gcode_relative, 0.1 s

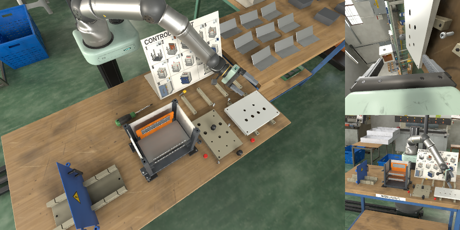R 696 503 91, 91 35 -22, -23 0 -97, 110. Base. Camera 935 -81 750, -40 26 -88, 52 86 2

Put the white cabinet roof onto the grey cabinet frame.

G91 G1 X2.7 Y-0.4 Z-5.7 A0.0 B0.0 C0.0 S110.0
